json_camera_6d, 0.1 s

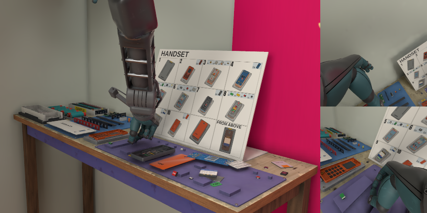R -75 111 995, -33 88 35, 43 -19 88, 0, tips 18 36 106, 19 54 108, 6 43 68, -10 41 60. L -174 -362 1132, -2 98 18, -72 11 -68, 96, tips 15 12 123, 21 -106 124, 4 -106 125, -13 -107 122. Base. Camera 296, 2 -98 -18
{"right": {"position": [-0.075, 0.111, 0.995], "rotation": [-0.841, -0.439, 0.315, 0.431, -0.193, 0.881], "gripper": 0.000, "thumb": [0.018, 0.036, 0.106], "index": [0.019, 0.054, 0.108], "middle": [0.006, 0.043, 0.068], "ring": [-0.010, 0.041, 0.060]}, "left": {"position": [-0.174, -0.362, 1.132], "rotation": [0.689, 0.143, -0.711, -0.725, 0.111, -0.680], "gripper": 0.096, "thumb": [0.015, 0.012, 0.123], "index": [0.021, -0.106, 0.124], "middle": [0.004, -0.106, 0.125], "ring": [-0.013, -0.107, 0.122]}, "base": [0.000, 0.000, 0.000]}

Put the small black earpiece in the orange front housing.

{"right": {"position": [-0.075, 0.103, 0.993], "rotation": [-0.841, -0.440, 0.315, 0.431, -0.194, 0.881], "gripper": 0.000, "thumb": [0.018, 0.038, 0.106], "index": [0.019, 0.052, 0.107], "middle": [0.006, 0.043, 0.068], "ring": [-0.010, 0.041, 0.060]}, "left": {"position": [-0.174, -0.362, 1.132], "rotation": [0.689, 0.143, -0.711, -0.725, 0.111, -0.680], "gripper": 0.096, "thumb": [0.015, 0.012, 0.123], "index": [0.021, -0.106, 0.124], "middle": [0.004, -0.106, 0.125], "ring": [-0.013, -0.107, 0.122]}, "base": [0.000, 0.000, 0.000]}
